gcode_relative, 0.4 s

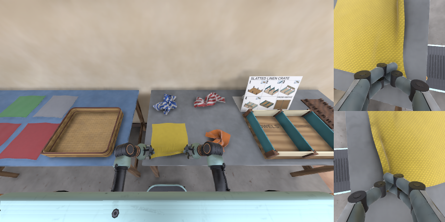R 366 -130 40, 25 39 -89, 97 -10 23, 0, tips 0 -3 145, 12 -2 146, -12 4 147. L 363 99 40, 24 -45 -86, -97 -11 -22, 0, tips 0 -4 141, 12 6 143, -12 3 143. Base. Head 0 52. Camera 126 0 787, 61 0 -79, 0 -100 0

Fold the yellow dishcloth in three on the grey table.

T1 G91 G1 X1.1 Y0.0 Z8.6
T1 M100 (thumb) 0.0 -7.6 5.5
T1 M100 (index) 0.0 5.9 3.6
T1 M100 (middle) 0.0 5.5 4.0
T2 G91 G1 X1.1 Y-0.1 Z8.7
T2 M100 (thumb) 0.0 29.2 17.7
T2 M100 (index) 0.0 -26.9 14.2
T2 M100 (middle) 0.0 -24.4 13.2
